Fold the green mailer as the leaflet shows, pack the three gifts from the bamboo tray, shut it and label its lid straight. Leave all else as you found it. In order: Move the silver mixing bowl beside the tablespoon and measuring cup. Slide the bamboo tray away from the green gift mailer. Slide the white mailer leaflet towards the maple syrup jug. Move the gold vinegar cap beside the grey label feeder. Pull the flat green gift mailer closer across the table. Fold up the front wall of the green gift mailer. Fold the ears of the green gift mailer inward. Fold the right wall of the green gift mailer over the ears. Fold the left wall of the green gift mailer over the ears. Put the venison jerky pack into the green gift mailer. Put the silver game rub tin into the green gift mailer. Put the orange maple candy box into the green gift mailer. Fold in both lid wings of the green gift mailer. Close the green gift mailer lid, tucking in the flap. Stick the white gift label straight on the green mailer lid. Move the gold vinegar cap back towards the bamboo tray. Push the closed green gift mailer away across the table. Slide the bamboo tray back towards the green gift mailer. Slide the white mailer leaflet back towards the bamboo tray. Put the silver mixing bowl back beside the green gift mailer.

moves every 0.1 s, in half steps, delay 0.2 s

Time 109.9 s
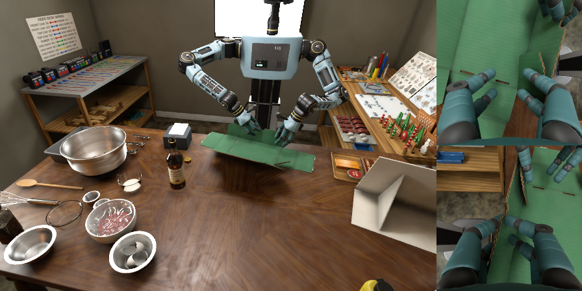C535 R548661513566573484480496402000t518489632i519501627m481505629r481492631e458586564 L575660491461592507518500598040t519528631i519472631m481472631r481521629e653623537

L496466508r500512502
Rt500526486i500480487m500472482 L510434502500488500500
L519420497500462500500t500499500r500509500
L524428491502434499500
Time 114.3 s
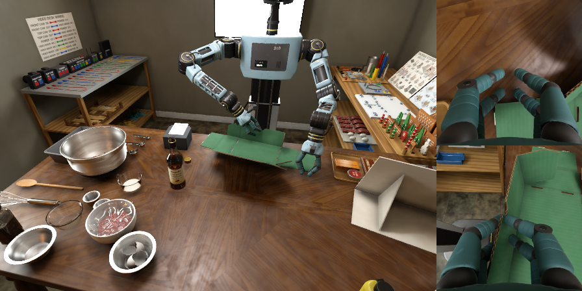C535 R548661513566573484480497402000t518489632i519500627m481505629r481492631e458586564 L592666439483593467410499544014t519515631i519485631m481485631r481514631e635617526

L522506529500494500500m500499500
R503502503 L530506532500492500500r500501500e538516520
L536506533500488500500
Ri500479485 L540504535500486500500
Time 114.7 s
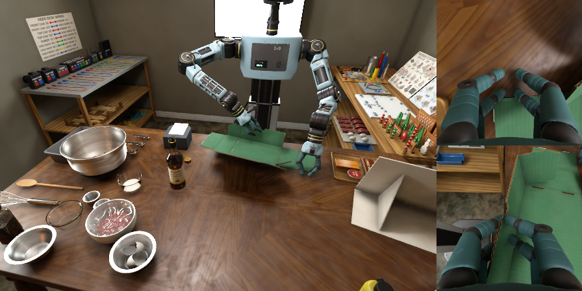C535 R549661513566573484480497402000t518489632i519501628m481505629r481492631e459586564 L594668442484593466410500543014t519515631i519485631m481486631r481514631e638620528

R503500503 L541506539500486500500m500498501
L542506541503486500500r500501501
L543506542503484500500r500502501
R502500499 L542506541503484500500m500497501
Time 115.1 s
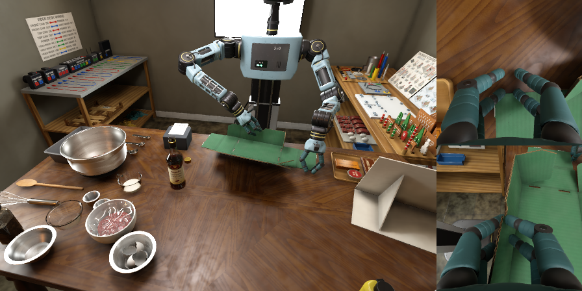C535 R549661513567573484480497402000t518489632i519501628m481505630r481492631e458586564 L599668447486592464407500536014t519515631i519485631m481486631r481514630e645622532

L539506537502486499500
L534506534502488499500
L529506531502490499500
Rt501524487i500477484m500470480r500528482 Lm500497501
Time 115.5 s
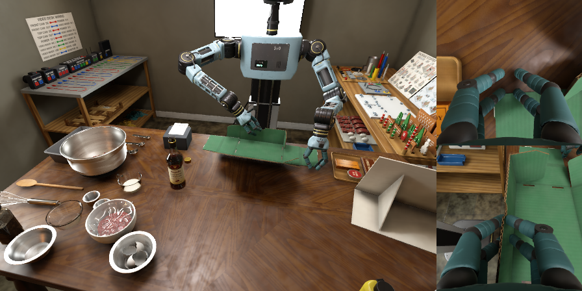C535 R549660513567573485481497402000t518489632i519501628m481506630r481493630e458586564 L605668452489592463404500529014t519515631i519485631m481486631r481514631e651624537

R500506500 Lr500503501
R500512500 L506506508
R500518500
R498522501
